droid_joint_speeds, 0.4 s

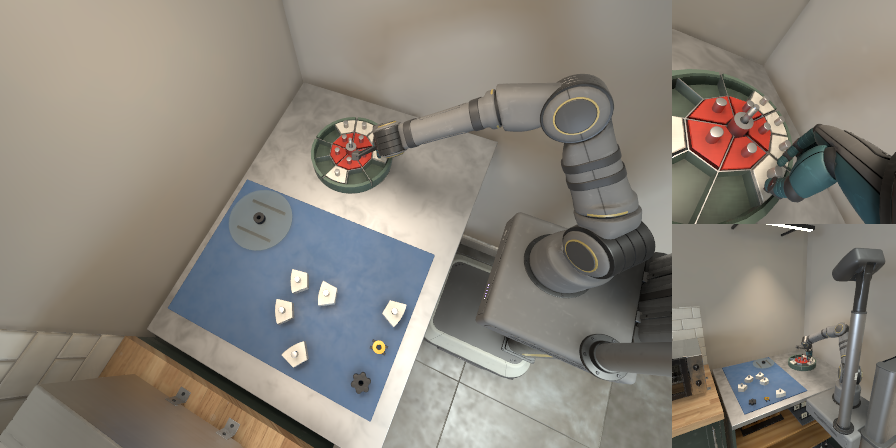R joints 41 45 47 93 -80 59 103, 560 -138 85, 0 1 -100, 46 -89 -1, 11, tips 13 23 105, 12 56 106, 6 37 55. Torso joints 581. Base. Camera 374 345 855, 24 -28 -93, -90 -43 -10

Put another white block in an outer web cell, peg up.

[-0.40, 0.05, 0.12, -0.02, -0.05, 0.20, 0.30, 0.80, 0.000, 0.000, 0.000, 0.001, 0.003, 0.000, 0.000, -0.002, 0.012, 0.001, 0.000, 0.000, 0.000]
